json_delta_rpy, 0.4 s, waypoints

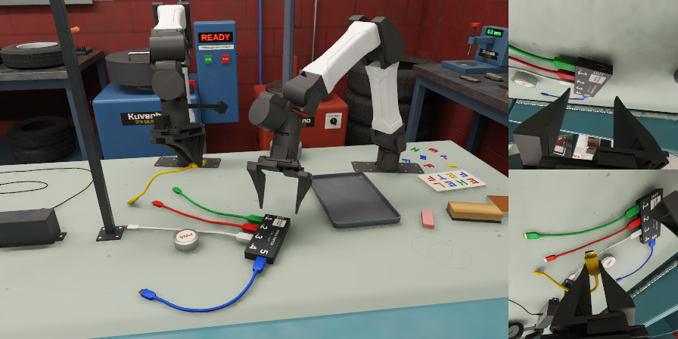R 323 -204 133, 25 9 -96, 47 86 21, 19. L 382 -13 59, 60 -12 -79, 19 98 -1, 75. Camera 1056 -8 493, -89 -8 -46, -8 100 -1

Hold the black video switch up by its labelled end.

{"right": {"rotation": {"roll": -0.1, "pitch": 0.0, "yaw": 0.0}, "grip": 0.12}, "left": {"position": {"x": 8.4, "y": -10.9, "z": -28.8}, "rotation": {"roll": 0.4, "pitch": 0.0, "yaw": -3.9}}}
